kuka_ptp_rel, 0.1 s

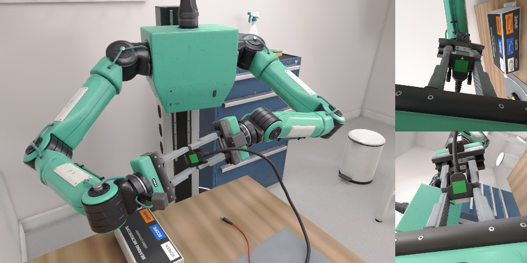R joints 47 41 -42 82 -29 90 -17, 566 -182 171, -41 91 7, 38 24 -90, 39. L joints 59 22 -66 104 -100 26 -131, 564 -153 177, 18 -97 -16, 39 22 -89, 39. Torso joints 568. Base. Camera 1109 -355 521, -84 31 -43, 35 94 0

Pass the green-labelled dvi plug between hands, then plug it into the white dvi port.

R: PTP_REL {A1 0.00, A2 -0.03, A3 -0.01, A4 -0.07, A5 0.06, A6 0.10, A7 0.02}
R: GRIP(63.8)
L: GRIP(0.4)
